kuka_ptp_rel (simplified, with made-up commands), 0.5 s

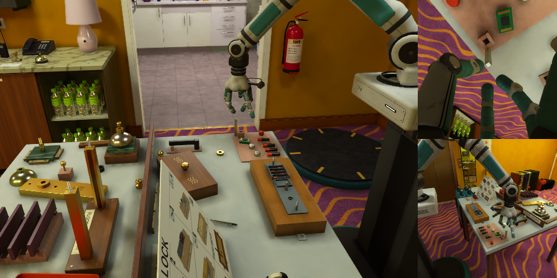R joints 28 42 96 1 42 -30, 557 -263 127, 0 1 -100, 100 2 0, 25, tips 0 -21 146, 113 -37 129, 12 17 146, -12 17 146, -113 -37 129. Torso joints 775. Base. Camera 810 996 662, -9 -88 -47, -99 11 -1

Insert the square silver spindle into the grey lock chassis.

PTP_REL {A1 0.30, A2 0.57, A3 -0.52, A4 -0.43, A5 -0.16, A6 -0.05}
GRIP(26.1)
